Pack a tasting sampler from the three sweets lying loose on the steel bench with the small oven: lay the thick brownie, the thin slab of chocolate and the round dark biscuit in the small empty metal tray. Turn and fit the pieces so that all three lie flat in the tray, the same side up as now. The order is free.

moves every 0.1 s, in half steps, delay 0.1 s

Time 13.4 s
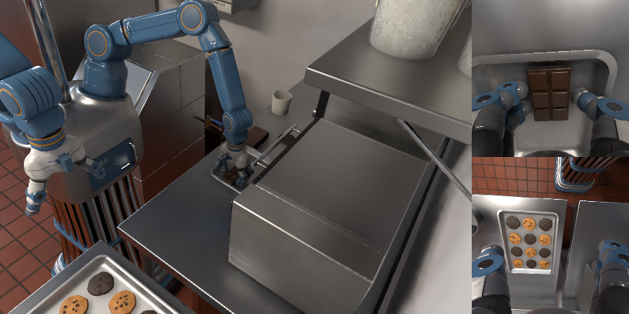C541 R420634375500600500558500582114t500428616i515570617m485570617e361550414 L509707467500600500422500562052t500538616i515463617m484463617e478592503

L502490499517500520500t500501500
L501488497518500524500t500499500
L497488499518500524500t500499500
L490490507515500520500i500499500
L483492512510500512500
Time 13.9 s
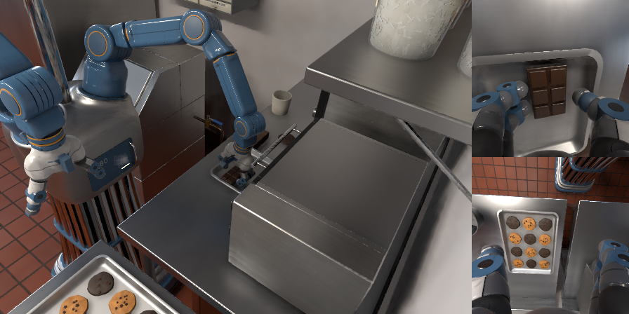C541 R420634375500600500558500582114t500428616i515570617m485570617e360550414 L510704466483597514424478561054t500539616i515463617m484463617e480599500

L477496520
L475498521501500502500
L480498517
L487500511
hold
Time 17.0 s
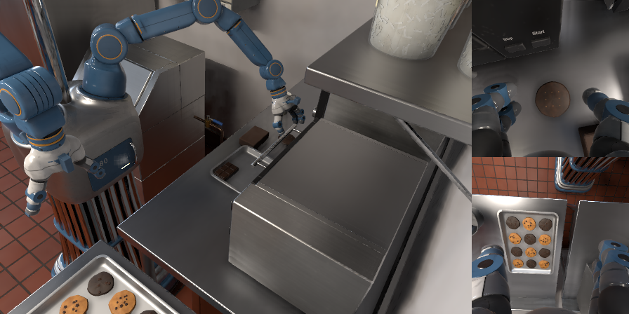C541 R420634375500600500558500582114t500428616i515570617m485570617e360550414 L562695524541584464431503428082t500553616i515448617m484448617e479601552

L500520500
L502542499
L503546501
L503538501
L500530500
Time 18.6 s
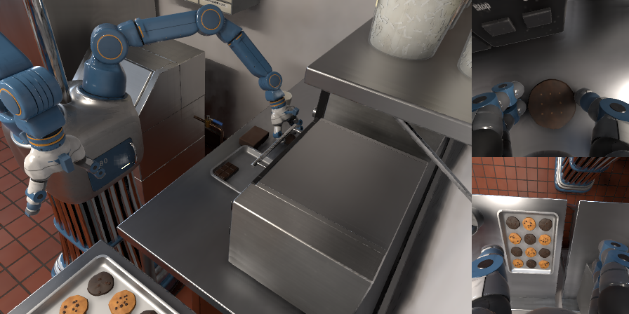C541 R420634375500600500558500582114t500428616i515570617m485570617e360550414 L563706525541584465431504428059t500540616i515461617m487456617e481611552

Li500499500m498501500
Lt500499500i500498500m498503500
hold
Lt500495499i500502499m498506499
hold
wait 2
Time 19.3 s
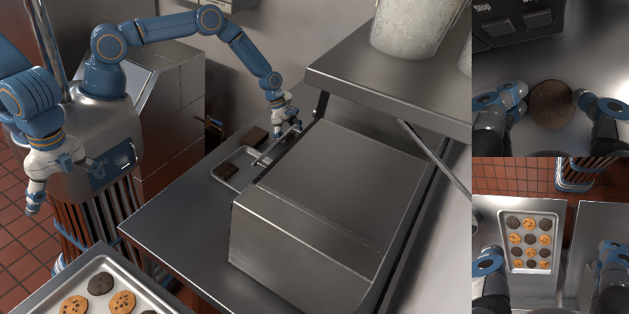C541 R420634375500600500558500582114t500428616i515570617m485570617e360550414 L563706525541584464431503428054t500538615i515464617m486457617e481611552

L497502499
Lt500497500m499506500
L497500499
L497498499
L499494498t500498500i500501500m500505500
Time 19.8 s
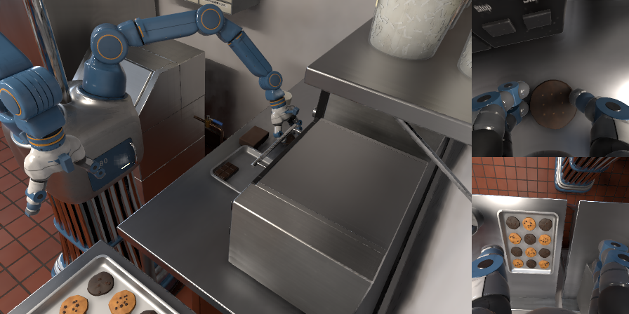C541 R420634375500600500558500582114t500428616i515570617m485570617e360550414 L563706525541584464431503428051t500536615i515465617m485459617e481611552

L499490498t500497499i500502500
L499484498
L497462499
L491442490m500505499
L470446457
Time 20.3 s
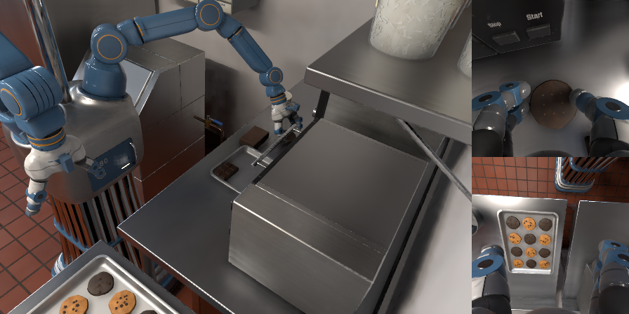C541 R420634375500600500558500582114t500428616i515570617m485570617e360550414 L562698523541584464431503428050t500536615i515466617m485459618e480604552

L446464423500502500500t500497500
L433482402
L428494399501504502500
L427500397
L428500399500504500500
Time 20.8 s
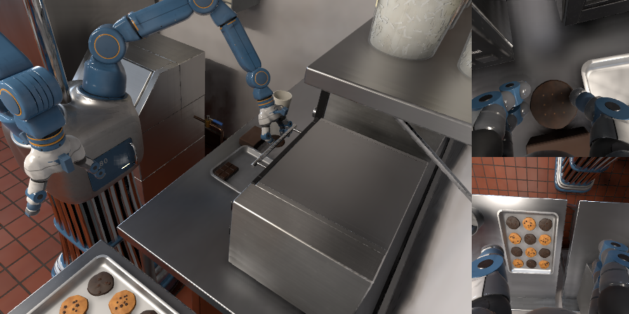C541 R420634375500600500558500582114t500428616i515570617m485570617e360550414 L544693499540584463429503430050t500536616i515467617m485460617e477589542

L427498397
L427498397498502501500
L427502397501504502500
L432506404501504502500
L446512423
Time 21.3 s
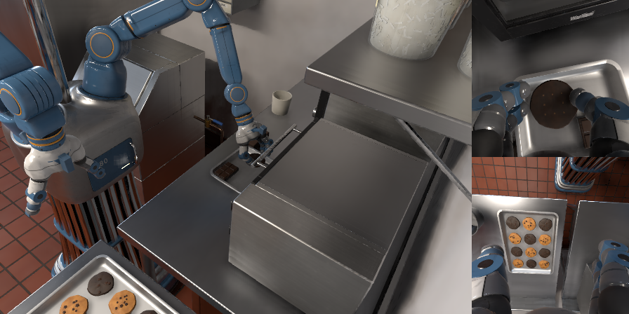C541 R420634375500600500558500582114t500428616i515570617m485570617e360550414 L527694474539584462427503432050t500536616i515467617m485460617e477584529

L462518447
L481512473
L493504492
hold
L498498501
L498500501
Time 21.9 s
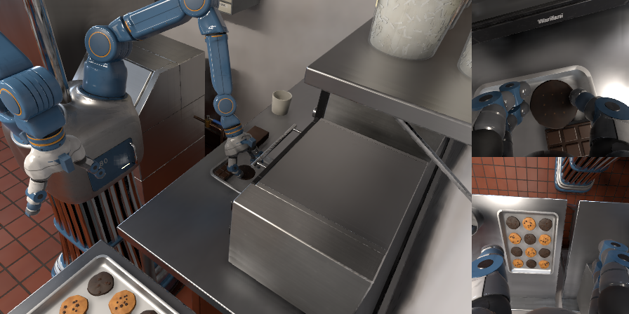C541 R420634375500600500558500582114t500428616i515570617m485570617e360550414 L520696464538584462427502432050t500536616i515467617m485460617e477585519

L500516500
L500530500
L500532500t500496499
L501526502
L498520501
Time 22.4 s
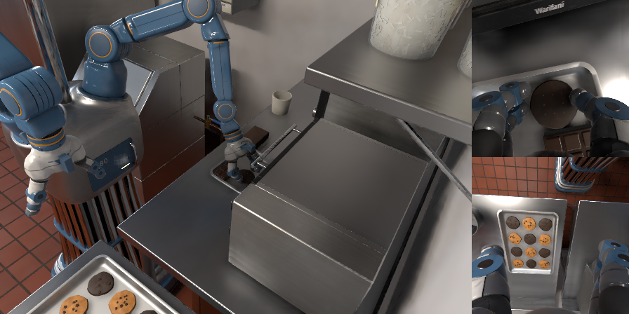C541 R420634375500600500558500582114t500428616i515570617m485570617e360550414 L520703464538584462427502432050t500536616i515467617m485460617e480590519

L498514501499500498500
L500508500
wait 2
Lm500505499
Lt500499500i500498501m500503500
Lt500505500i500493501m500499500
Lt500509500i500491501m500497500
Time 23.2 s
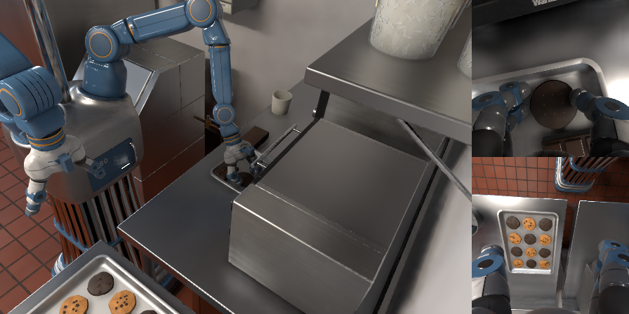C541 R420634375500600500558500582114t500428616i515570617m485570617e360550414 L520705464539584461427503432051t500536616i515466617m485460617e481593520

Lt500509500i500492500m500496500
Lt500508500m500497500
hold
Lt500501500
L499500503501500504500
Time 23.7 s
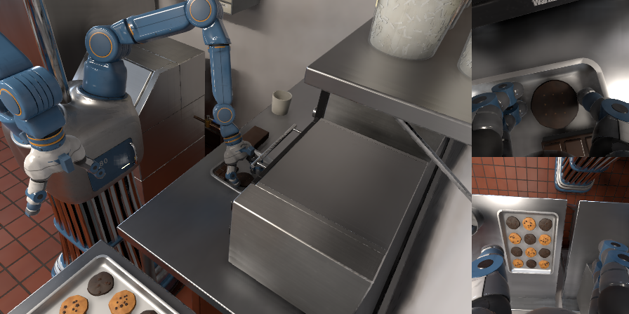C541 R420634375500600500558500582114t500428616i515570617m485570617e360550414 L520705464539584462427503432066t500546616i515457617m485457617e481593520

L499498503503498516500m500498500
L501496502505494530500
L498496501507494542500
L497494499508494552500e480494418
L494494496511494553500m497500500
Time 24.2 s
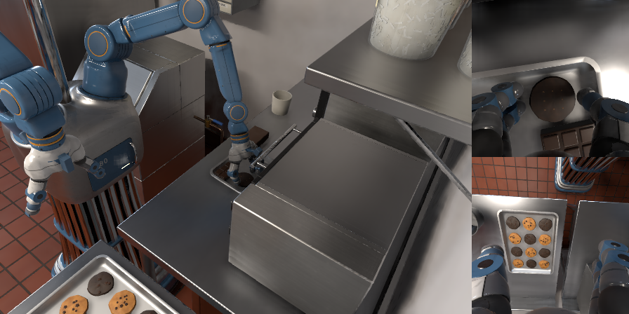C541 R420634375500600500558500582114t500428616i515570617m485570617e360550414 L520704464518592466430488429067t500545616i515457617m487455617e478589510

L492496494514498550500
L488500487515500539500
L484500484515500529500m500501500
L484500484511500515500
L488500489
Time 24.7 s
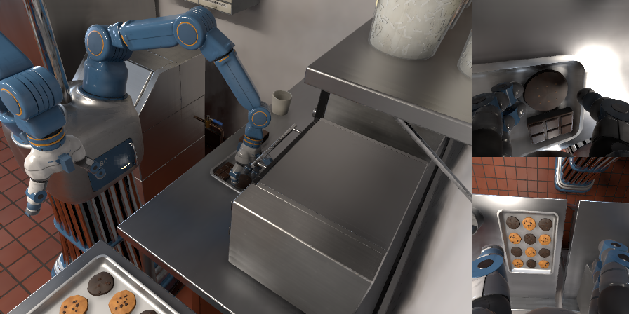C541 R420634375500600500558500582114t500428616i515570617m485570617e360550415 L517703461484596478440473425067t500545616i515457617m484455617e476595494

L494500496
hold
hold
hold
L501472504t500503500i500497500m500498500
L505448515500506500500t500507500i500492500m500493500
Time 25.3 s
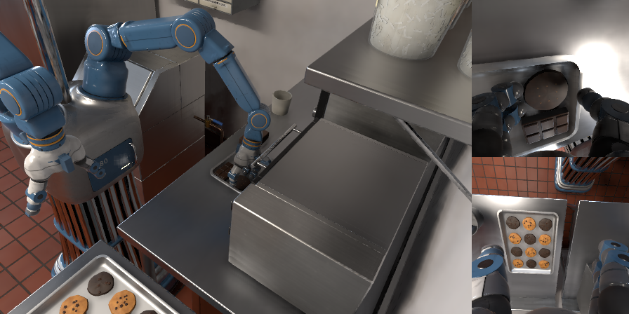C541 R420634375500600500558500582114t500428616i515570617m485570617e360550415 L516703460483596479440473425066t500545616i515457617m484456617e475596492

L513444548503530495500
L518460582506554492500
L521478598508568491500
L521494598507576489500
L520500594506578487500
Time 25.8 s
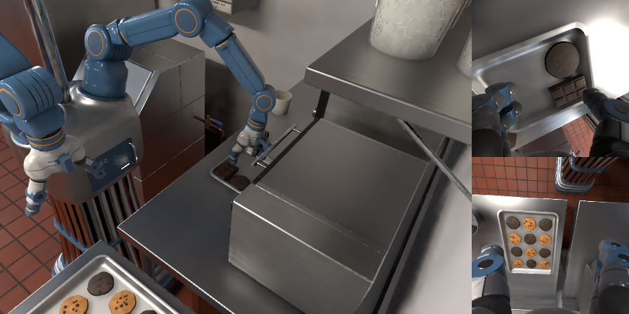C541 R420634375500600500558500582114t500428616i515570617m485570617e360550415 L521692478483598491413480456080t500552616i515450617m484450617e475588501

L519498591504578486500
L517498591501578485500
L520500594500578485500
L521502598498576486500
L520502601496570489500
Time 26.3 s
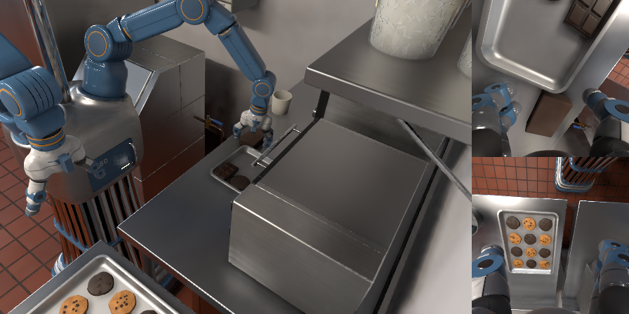C541 R420634375500600500558500582114t500428616i515570617m485570617e360550415 L526693503494600501404494527080t500552616i515449617m484449617e476583516

L516508583497552490500
L511512561498532494500
L506508532499514498500
hold
L499500498500500500500
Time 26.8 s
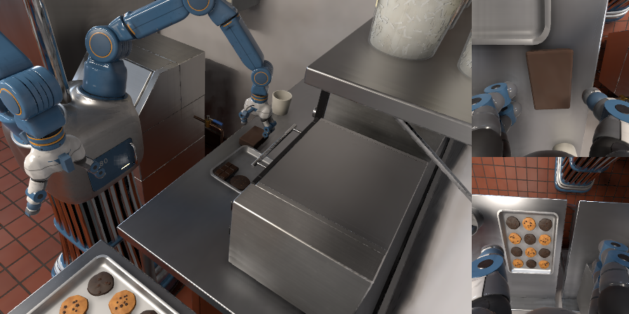C541 R420634375500600500558500582114t500428616i515570617m485570617e360550415 L529695520500600500418500558080t500552616i515449617m484449617e477584527

hold
L498502501
L498520501
L500538500
L500542500
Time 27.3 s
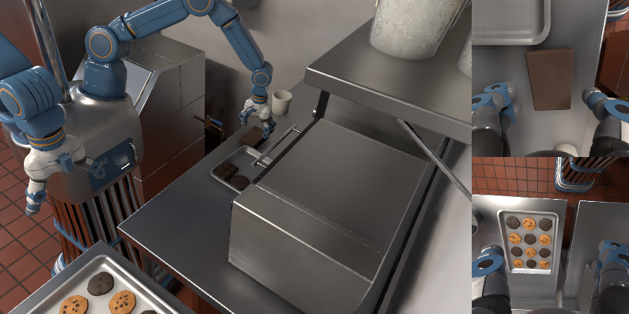C541 R420634375500600500558500582114t500428616i515570617m485570617e360550415 L529696520500600500418500558080t500552616i515449617m484449617e477585527

L498536501
L498528501
L498520501
L500510500
hold
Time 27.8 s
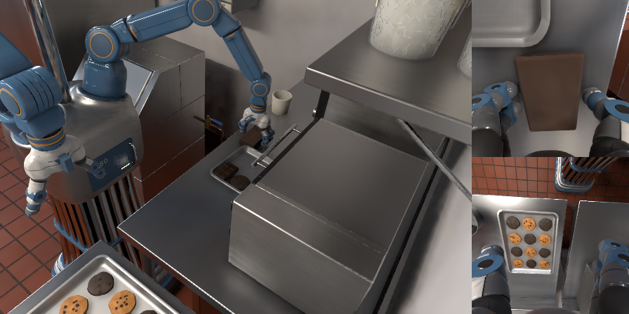C541 R420634375500600500558500582114t500428616i515570617m485570617e360550415 L529706519500600500418500558080t500552616i515449617m484449617e481592526

hold
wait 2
Lt500497500i500503500m500503500
Lt500492500i500509500m500509500
Lt500497500i500502500m500502500
Lt500496500i500503500m500503500
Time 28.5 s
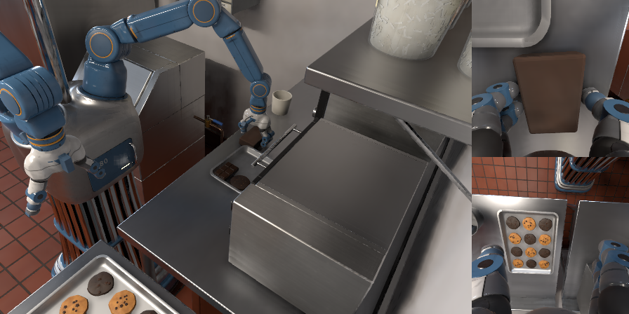C541 R420634375500600500558500582114t500428616i515570617m485570617e360550415 L529706519500600500418500558071t500548616i515454617m484454617e480592526

Li500502500m500502500
Lt500495500i500505500m500505500
Lt500495500m500505500
Lt500495500i500505500m500505500
Lt500498500i500502500m500502500
Lt500494499i500505499m500505499
Lt500490498i500508499m500508499
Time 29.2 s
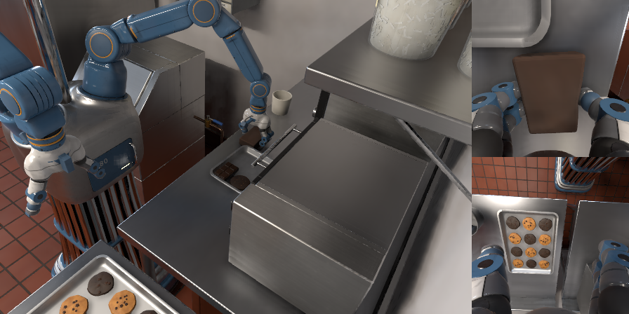C541 R420634375500600500558500582114t500428616i515570617m485570617e360550415 L529706519500600500418500558063t500543616i515458617m484458617e480592526

Lt500490498i500509499m500508499
Lt500491498m500508499
Lt500495499
Lt500497500m500504500
Lt500499500i500503500m500502500
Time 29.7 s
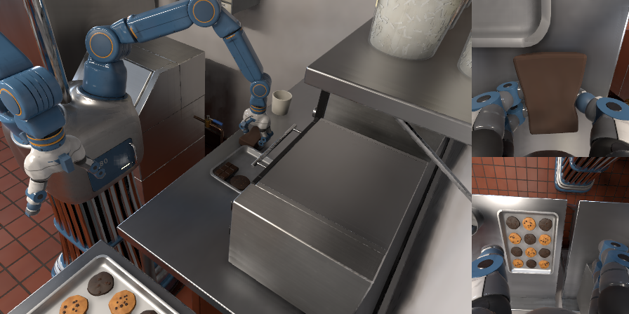C541 R420634375500600500558500582114t500428616i515570617m485570617e360550415 L529706519500600500418500558048t500535615i515464617m484465617e480592526

Li500502500
L498494501t500500501i500501500m500501500
L500468500500494500500
L499442496500486500500
L496438476500464500500t500499500m500501500
L493450452500442500500
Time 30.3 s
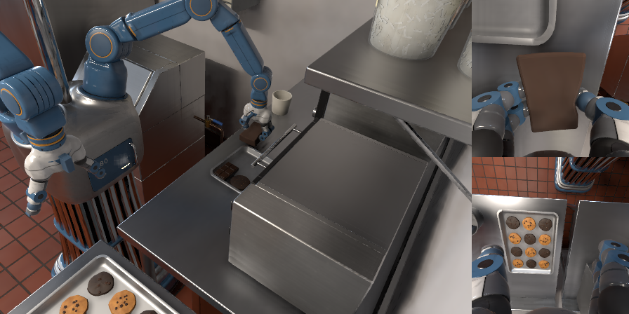C541 R420634375500600500558500582114t500428616i515570617m485570617e360550415 L529698519500600500414500551051t500538616i515464617m484464617e478587526

L492472442500432500500i501500500
L493490439500430500500
L492500442500430500500
L492500444500430500500i500501500m500501500
L492498444500430500500
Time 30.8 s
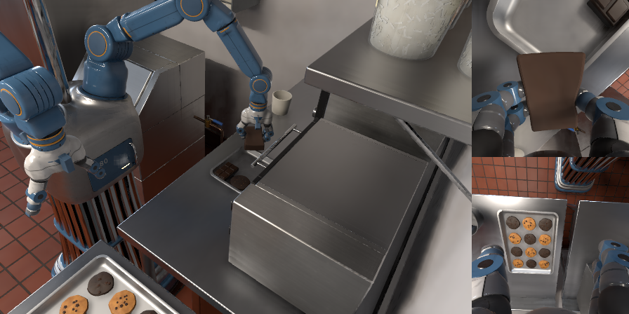C541 R420634375500600500558500582114t500428616i515570617m485570617e360550415 L527693503500600500401500489051t500538616i516464617m485464617e475582513

L492498442500430500500
L491502438500430500500i500501500m500501500
L490506436500432500500
L492512442500444500500
L493514452500460500500m500501500
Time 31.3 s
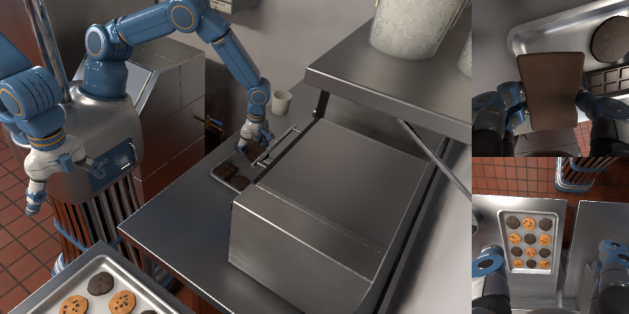C541 R420634375500600500558500582114t500428616i515570617m485570617e360550415 L525694486500600500427500431052t500538616i515463618m485464617e472584497

L495510472500478500500
hold
hold
hold
hold
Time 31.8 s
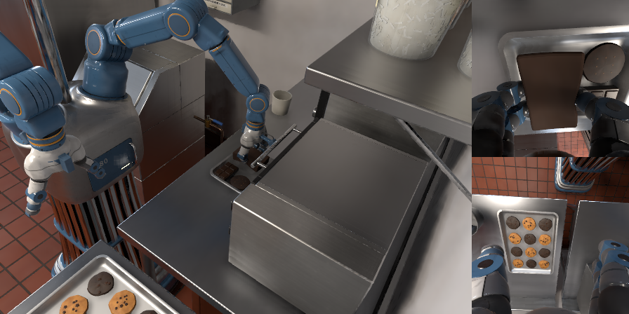C541 R420634375500600500558500582114t500428616i515570617m485570617e360550415 L524696481500600500438500422052t500538616i515463618m485463618e470587491

L500516500
L501530502
L501532502
L500526500
L498520501
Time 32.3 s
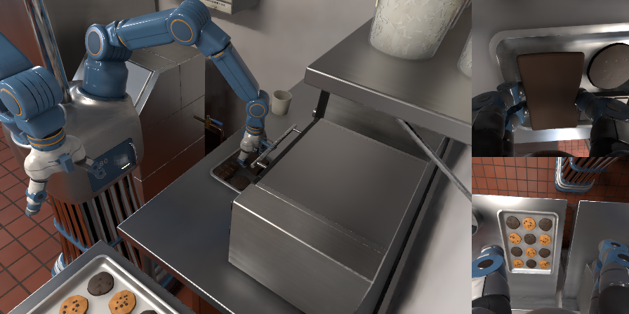C541 R420634375500600500558500582114t500428616i515570617m485570617e360550415 L524703481499600500438500422052t500538616i515463618m485463618e473591491

L498514501
hold
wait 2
L500500500t500500499i499500500m501500500
Lt500505500i500496500m500496500
Lt500509500i500491500m500491500
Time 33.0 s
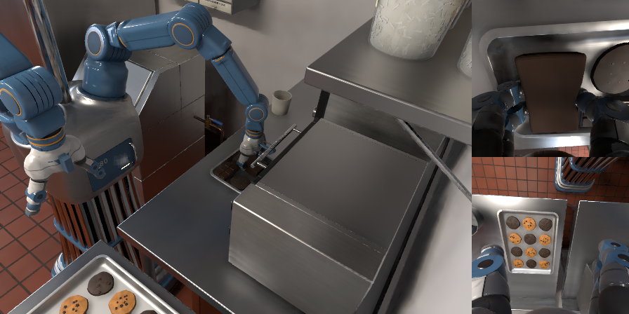C541 R420634375500600500558500582114t500428616i515570617m485570617e360550415 L524705481500600500438500422053t500538616i515463618m485463618e473593490

Lt500510500i500490500m500490500
hold
hold
hold
hold
L499496503i500498500
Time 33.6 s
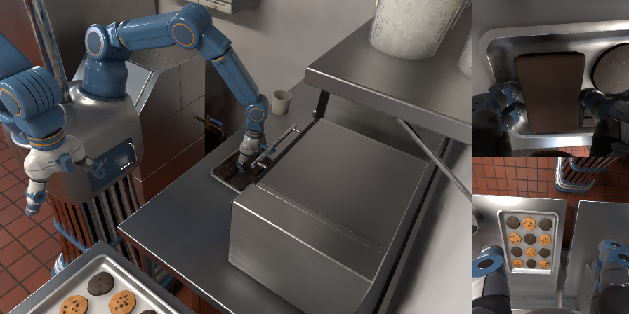C541 R420634375500600500558500582114t500428616i515570617m485570617e360550415 L524705481500600500438500422072t500549616i515454618m485454618e473593490

L499490503m500498500
L500472500i500499500m500499500
L498444501
L488414508
L469394522
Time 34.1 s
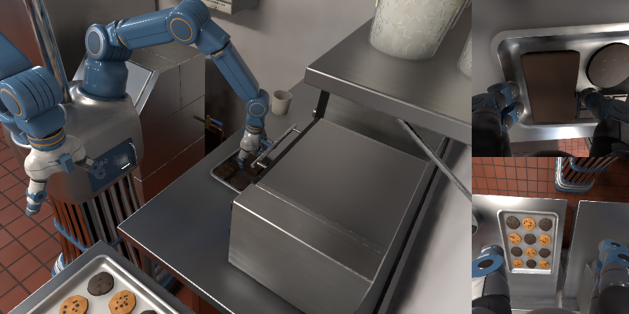C541 R420634375500600500558500582114t500428616i515570617m485570617e360550415 L524696482500600500437500422074t500549616i515452618m485452618e469584492

L462396527
L464418526
L476448518
L490478507
hold
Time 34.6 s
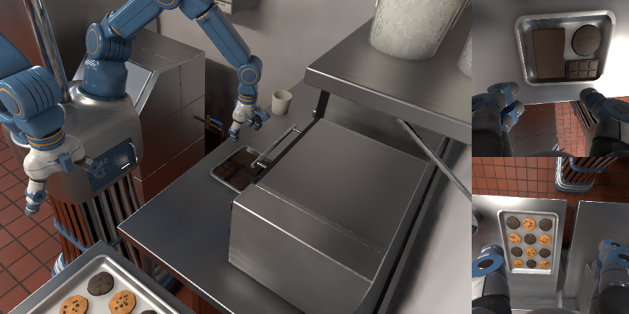C541 R420634375500600500558500582114t500428616i515570617m485570617e360550414 L516674487500600500438500422074t500549616i515452618m485452618e460568498

hold
hold
hold
hold
hold
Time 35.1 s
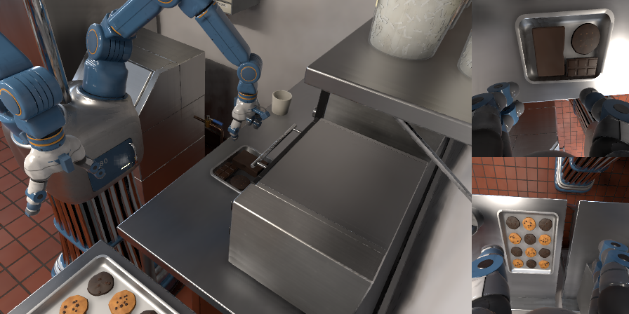C541 R420634375500600500558500582114t500428616i515570617m485570617e360550415 L516675487500600500438500422074t500549616i515452618m485452618e460568498

hold
hold
hold
hold
hold
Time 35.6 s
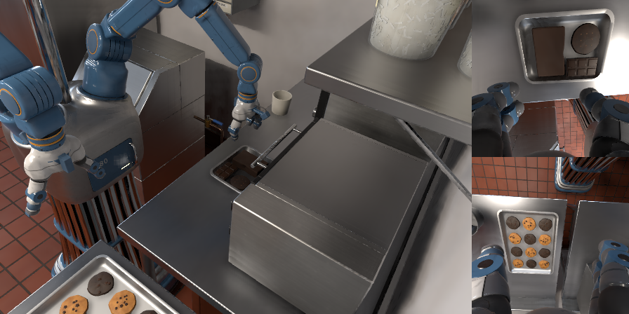C541 R420634375500600500558500582114t500428616i515570617m485570617e360550415 L516675487500600500438500422074t500549616i515452618m485452618e460568498

hold
hold
hold
hold
hold
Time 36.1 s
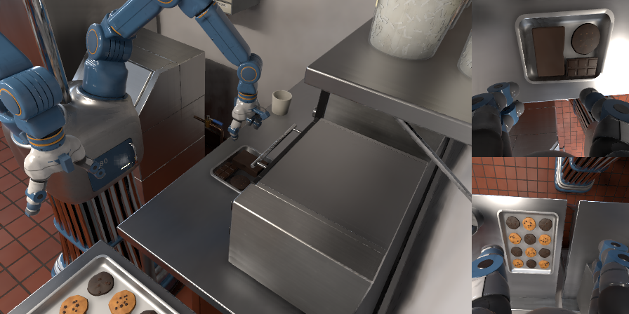C541 R420634375500600500558500582114t500428616i515570617m485570617e360550415 L516675487500600500438500422074t500549616i515452618m485452618e460568498

done
